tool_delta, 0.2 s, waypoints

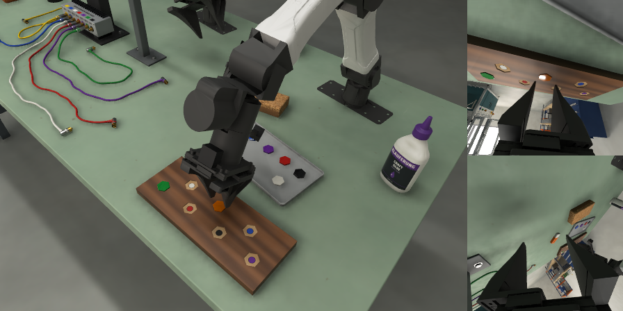R -57 445 911, 20 76 -62, 81 -48 -33, 75. L -14 502 376, -31 86 -40, 78 -1 -62, 34. Camera 545, 1 72 69, 100 -2 0

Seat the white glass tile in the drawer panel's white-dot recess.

R500500500 L510505487493497488500
